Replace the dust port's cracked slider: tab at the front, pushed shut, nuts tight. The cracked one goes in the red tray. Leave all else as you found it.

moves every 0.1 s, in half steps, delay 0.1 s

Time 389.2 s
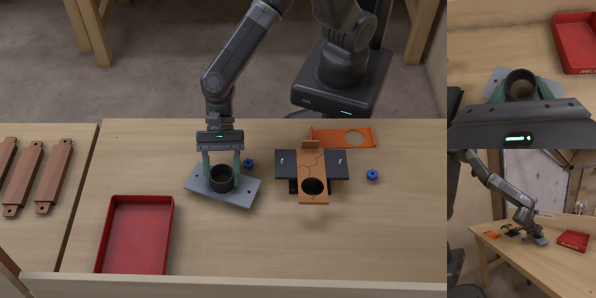C550 R485734412499564423400500501058e535624494

R503512503
hold
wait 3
R501498498
hold
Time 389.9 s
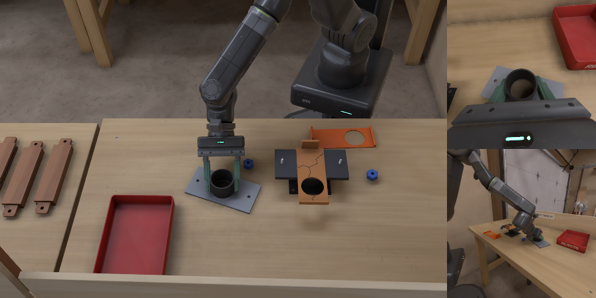C550 R485738412499564424400499501058e533625492

hold
hold
R502498501500500500512
hold
hold
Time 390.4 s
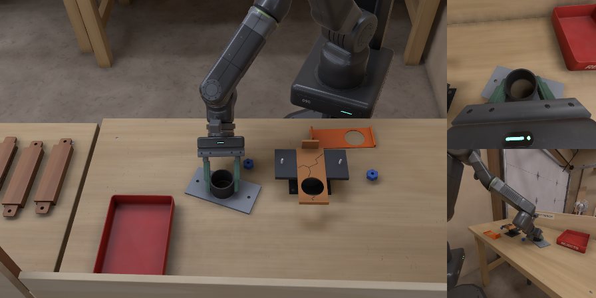C550 R485738412499565424400499501058e533625492

hold
hold
hold
R502488507
R503472518
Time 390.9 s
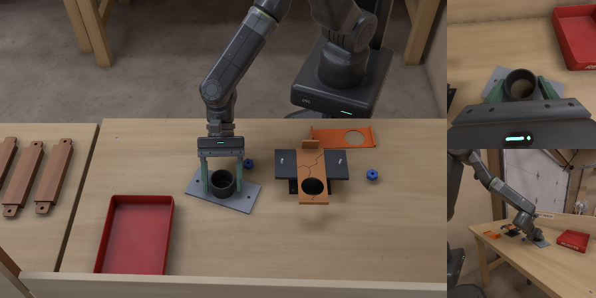C550 R485737412499565424400500501070e533625492

R503458530
R504452532
R512450537
R530446545498502499500
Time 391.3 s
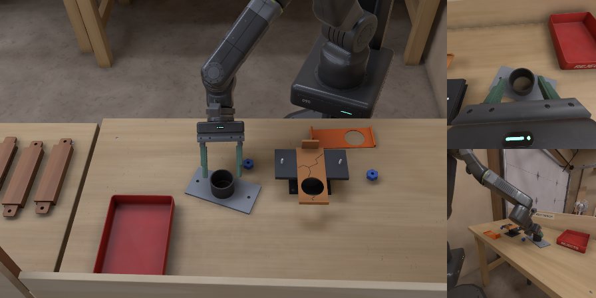C550 R486729418499564424400499501070e537621498

R554448553497502500487
R579456559497502500500
R597464559497502500500
R604472554496502499500
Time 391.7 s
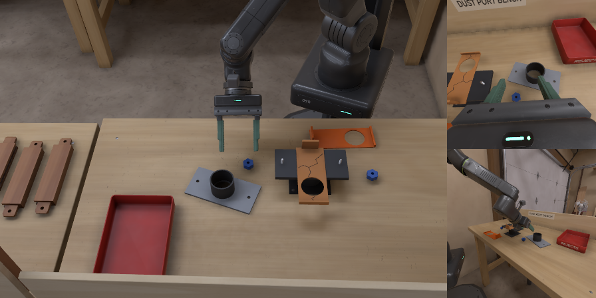C550 R499719429497563422400500503070e550613510

R607478551496502499500
R609484548
R610490541497500500500
R610498533497502500500
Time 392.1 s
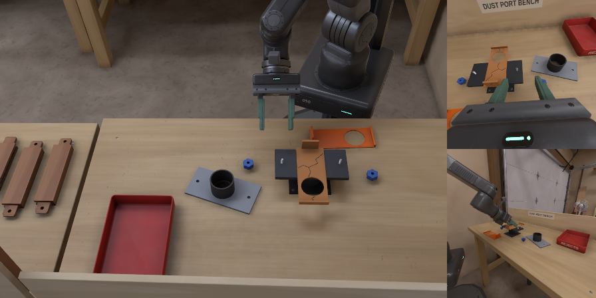C550 R522714440496561421400500505057e568607525

R593508518497502500500
R565518496
R533518487498500499500
R512510489
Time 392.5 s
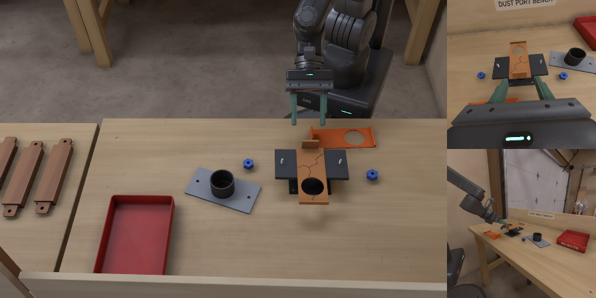C550 R539717442495559420400499506057e578606534

hold
hold
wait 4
R498500499
hold
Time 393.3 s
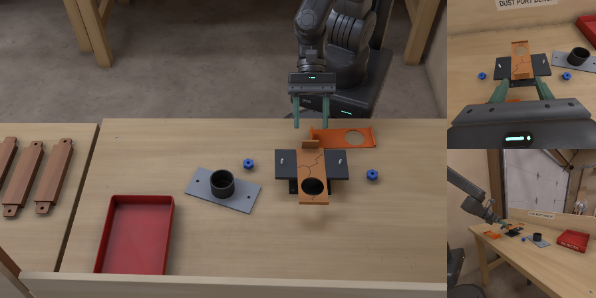C550 R540717442495559419400500506057e577606533

hold
hold
R499514483
R498528463
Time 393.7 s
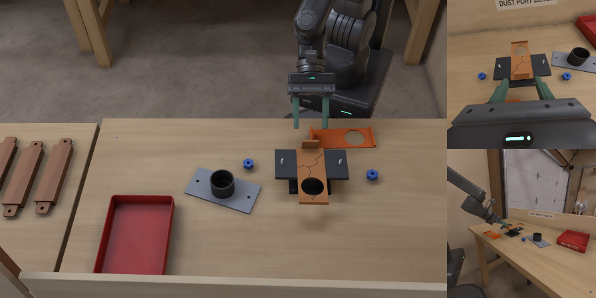C550 R540717441495559419400500506057e577606532

R496530456
R498524463498498499500
R500516479
R499508489
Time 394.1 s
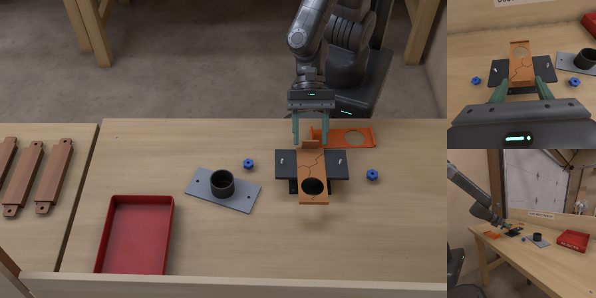C550 R539724433496559419400500506057e569607521

hold
hold
R502498501500500500460
R500500500500500500460
R500500500500500500460
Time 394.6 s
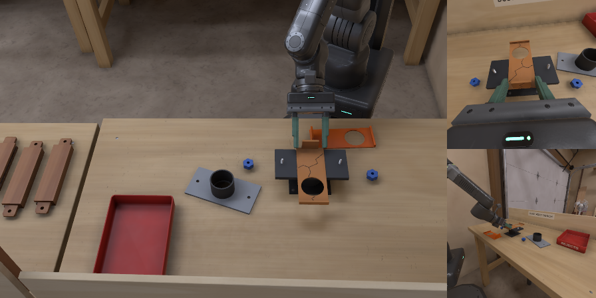C550 R539724432496559419400501506057e567608519

R499500502500500500460
R500498503500500500490
R502498501500500500490
R500500500500500500490
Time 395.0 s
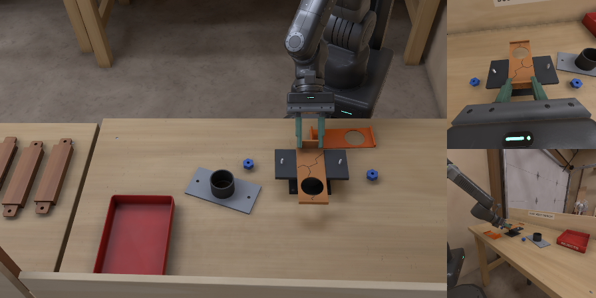C550 R539724432496559419400501506039e567608519

R500500500
hold
hold
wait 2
R494478498
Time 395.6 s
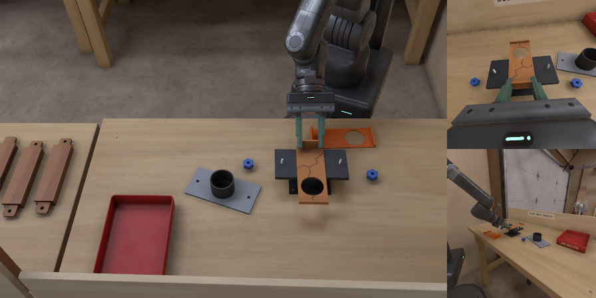C550 R539724432496559419400501506039e567608519

R483460493
R446454479
R413462466
R392474459
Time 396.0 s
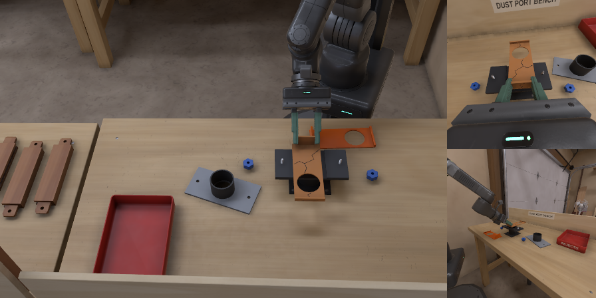C550 R534718430496559419400501505039e570607522

R389484456499502502500
R387490456
R387494456
R387498456
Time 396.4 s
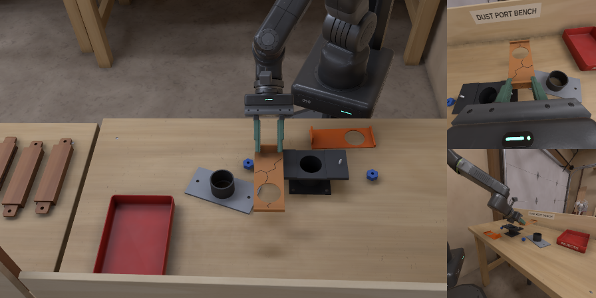C550 R510714421496559419400500506039e559610512

R388500455
R388502455
R388504458
R388508458
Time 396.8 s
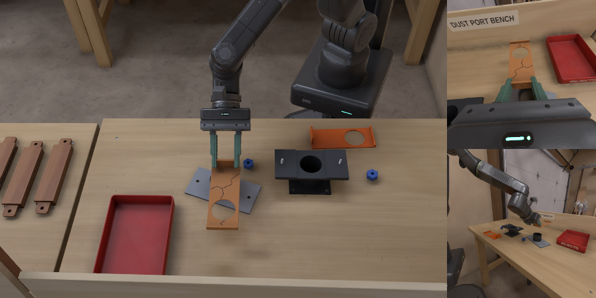C550 R486714411496559419400501506039e544617501

R389510456
R389514456
R391516457
R395522459
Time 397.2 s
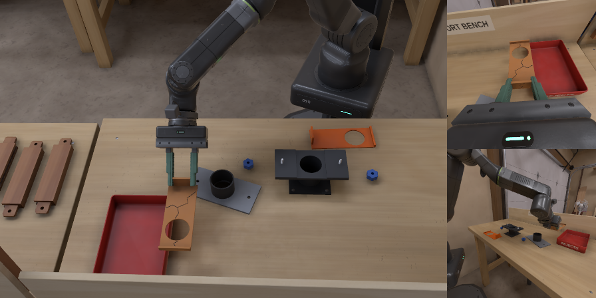C550 R461717401496559419400501506039e528628492

R401528461
R426532472
R455532482
R481518491
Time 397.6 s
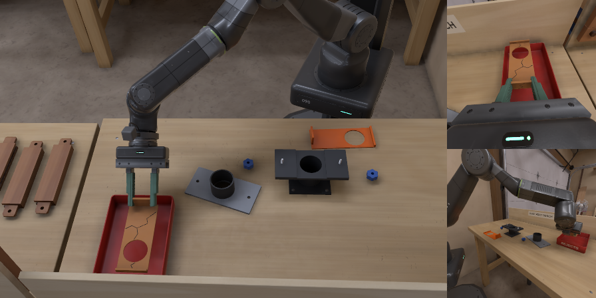C550 R440723393496559419400501506039e514643484

hold
hold
hold
hold
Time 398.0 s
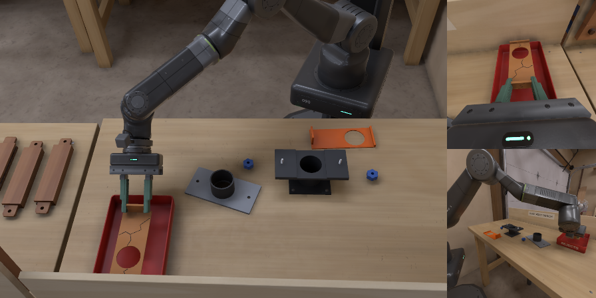C550 R437726392495558419400500506039e511646482

hold
R504496501
hold
R504494501
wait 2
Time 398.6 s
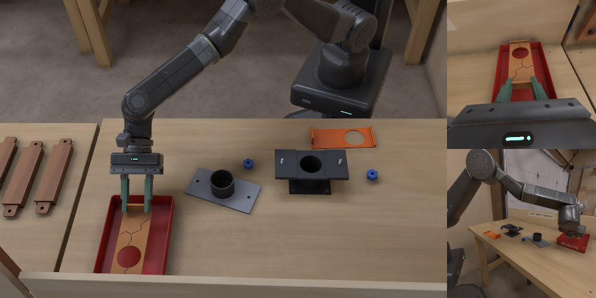C550 R438726392495558419400500506039e512646483

hold
R502518501
R502538501
R502546501501500498500
R500540503
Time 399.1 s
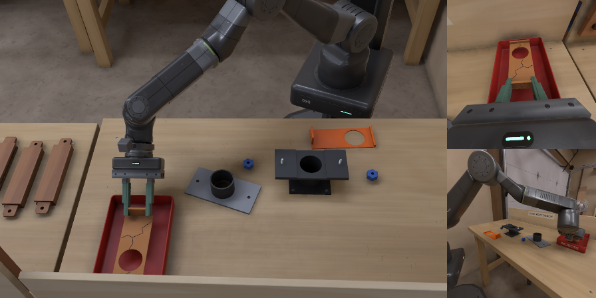C550 R438731392495559419400500506039e510648482

R500530503
R502520501
R503510500
hold
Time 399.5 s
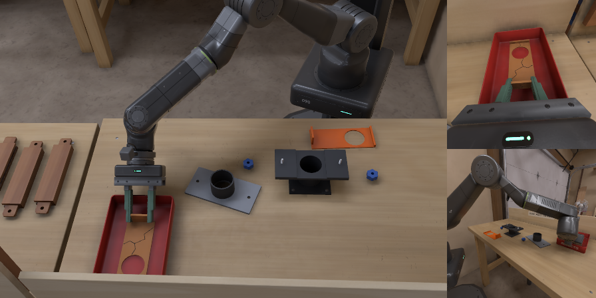C550 R437737392496559419400501506039e508651481

hold
R502498501500500500500
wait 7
R503498500500500500512
hold
hold
hold
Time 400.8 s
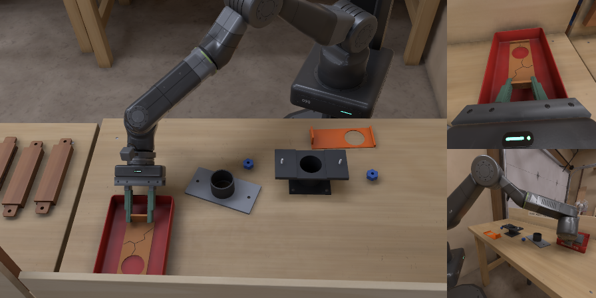C550 R437737392495559419400500506041e508651481

hold
hold
R502494504
R502480515
R508464531
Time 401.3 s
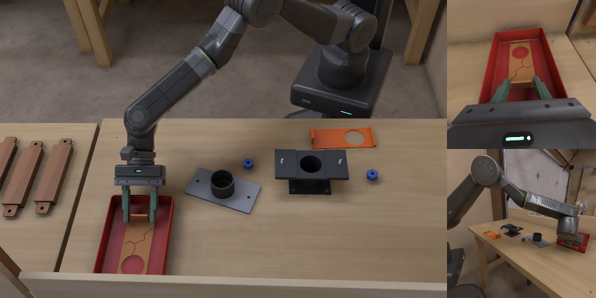C550 R437737393496559419400501506051e508651481

R524456542503500500500
R546458548506498500470
R572464555506498500500
R592472559506498500500
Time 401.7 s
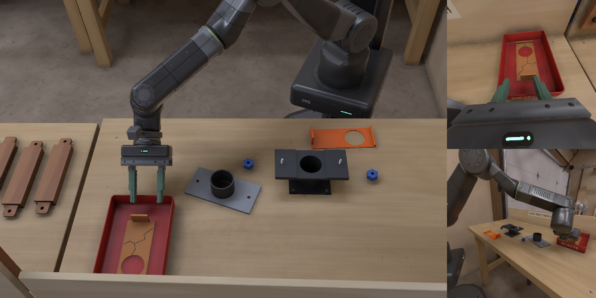C550 R444728402496561421400500505051e513642486

R603480559506498500500
R604486557506498500500
R604492557506498500500
R607494557506498500500
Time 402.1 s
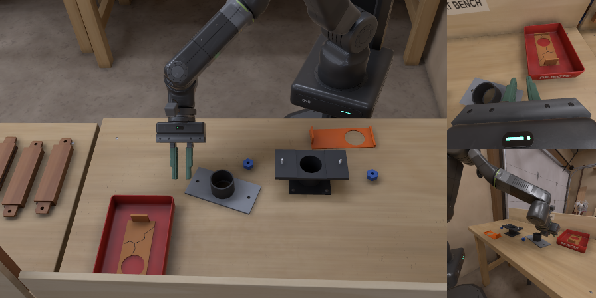C550 R465725415496563423400500505021e527627495

R606496558
R604498557503498500500
R604500557504498498500
R604500557506498500500
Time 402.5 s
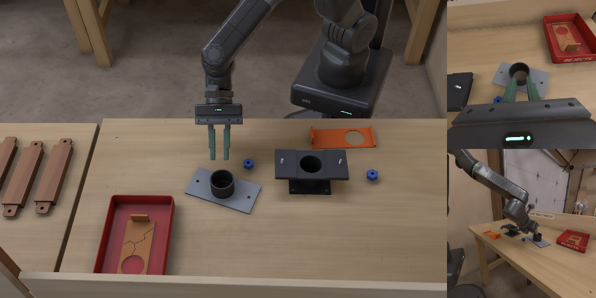C550 R487724427497565424400500504021e541617504

R603500561
R603502561503498500500
R602504560503498500500
R600504562504498498500
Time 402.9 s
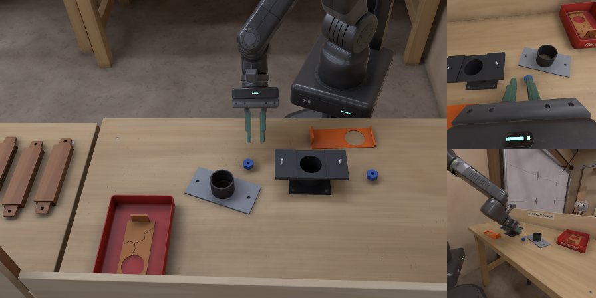C550 R509725440497567426400500503021e556610514

R600506562504498498500
R600508562
R596512560503498500500
R589516554506498500500
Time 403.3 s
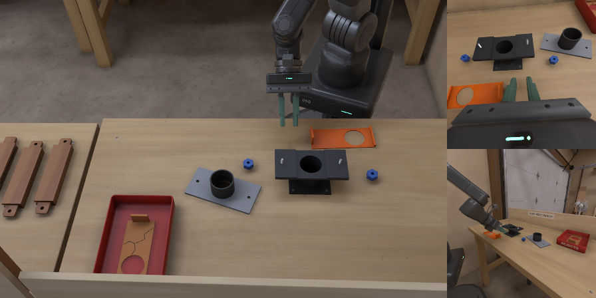C550 R531726453498569427400500503021e570606526

R569520537506498500500
R546520517
R522514506
hold
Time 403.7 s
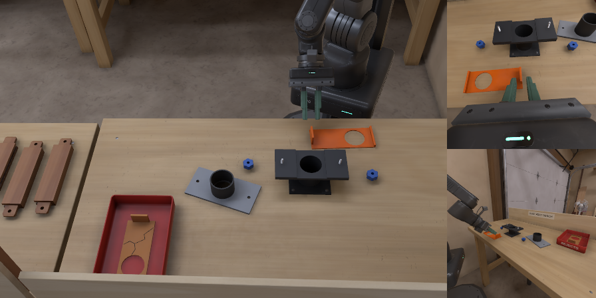C550 R544730460498571429400500502021e578606534

hold
hold
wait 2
R498502499
hold
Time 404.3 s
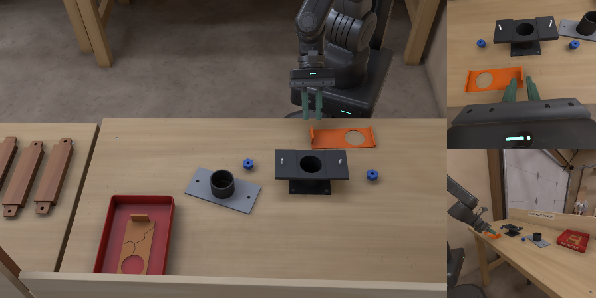C550 R544730460499571429400500502021e577606533

hold
hold
R500516482
R499532465
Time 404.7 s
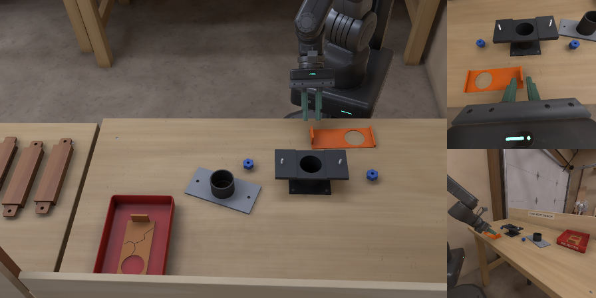C550 R544731460499571429400500502021e577606533

R499536459
R499530467
R500520479
R501510490
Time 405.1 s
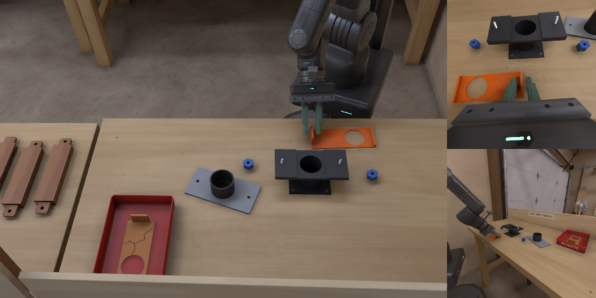C550 R544737452499571429400500502021e566607520

hold
hold
hold
R500500500500500500479
hold
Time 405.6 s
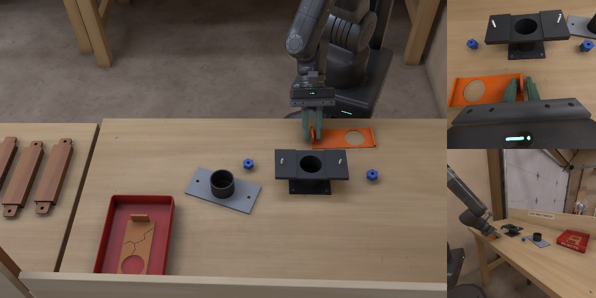C550 R544739451499571429400500502021e564608517

hold
hold
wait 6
R502498501
hold
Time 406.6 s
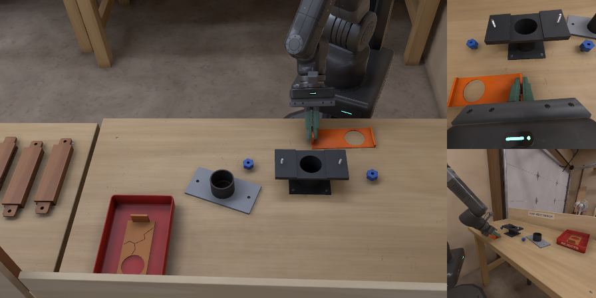C550 R544739451499571429400500502004e564608517

hold
hold
R499478502497504503500
R497452497495510506500
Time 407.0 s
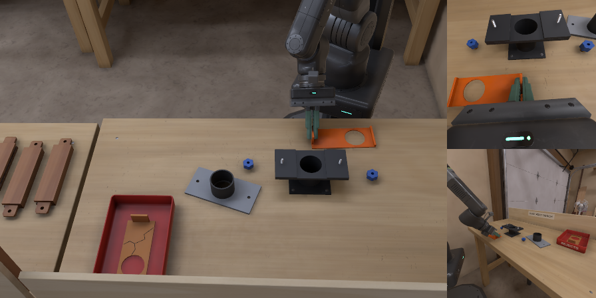C550 R544738451498571429400500502004e564608518

R495428490489526509500
R490418481484542512500
R490432478485546508500
R489452477489544501500
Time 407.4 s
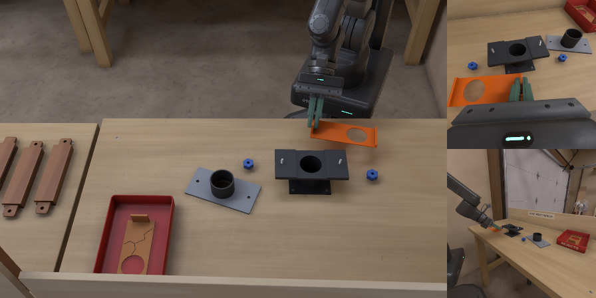C550 R542723448477563426403493525004e578606534

R490462475491542495500
R490468472494550492500
R487474467495564488500
R488484465496572486500
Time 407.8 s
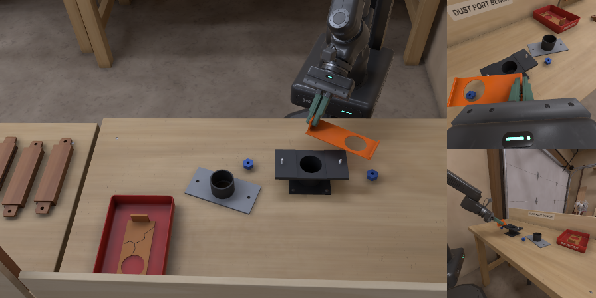C550 R540716443454561435418500558004e580606539

R490494470501572487500
R491502476503570487500
R492508482505568488500
R494512489507564492500
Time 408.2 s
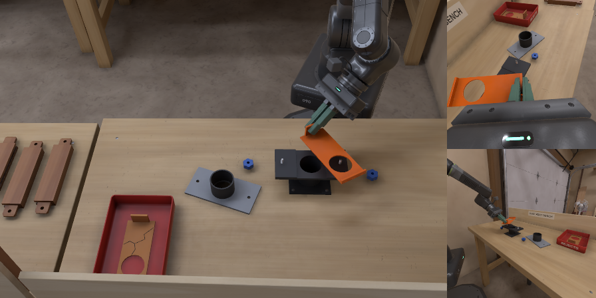C550 R538715436434567467460506591004e577606523

R495514493508560494500
R498514499508550497500
R499512502507536498500
R499508504504520498500
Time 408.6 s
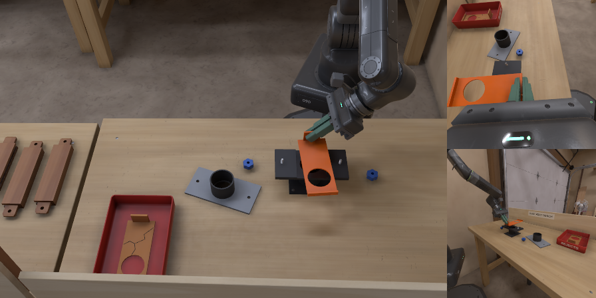C550 R537718435429571499500501600004e575610504

R499502504501508498500
hold
hold
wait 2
R497514503
